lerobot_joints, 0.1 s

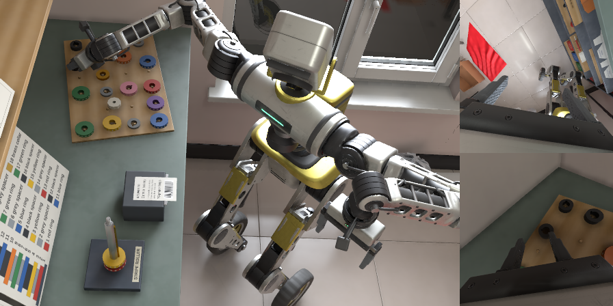R joints 108 121 -116 109 -146 72 81, 230 -693 72, 13 -69 -71, -98 -18 0, 49. L joints 12 105 23 125 124 -109 43, 260 338 285, 0 0 -100, 0 -100 0, 110. Torso joints 353. Base. Camera 914 493 1323, -49 -38 -78, -69 71 9
{"right_j1.pos": 108.2, "right_j2.pos": 120.5, "right_j3.pos": -115.8, "right_j4.pos": 109.4, "right_j5.pos": -146.3, "right_j6.pos": 72.4, "right_j7.pos": 80.9, "right_grip.pos": 45, "left_j1.pos": 12.1, "left_j2.pos": 104.6, "left_j3.pos": 23.4, "left_j4.pos": 125.5, "left_j5.pos": 123.9, "left_j6.pos": -108.6, "left_j7.pos": 42.8, "left_grip.pos": 100, "t1.pos": 353.2, "forward.pos": 0.0, "left.pos": 0.0, "turn_left.pos": 0.0}

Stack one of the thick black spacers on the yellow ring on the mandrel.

{"right_j1.pos": 108.0, "right_j2.pos": 120.8, "right_j3.pos": -116.1, "right_j4.pos": 104.6, "right_j5.pos": -146.2, "right_j6.pos": 68.4, "right_j7.pos": 79.3, "right_grip.pos": 45, "left_j1.pos": 12.0, "left_j2.pos": 104.5, "left_j3.pos": 23.4, "left_j4.pos": 125.5, "left_j5.pos": 123.9, "left_j6.pos": -108.6, "left_j7.pos": 42.8, "left_grip.pos": 100, "t1.pos": 353.3, "forward.pos": 0.0, "left.pos": 0.0, "turn_left.pos": 0.0}
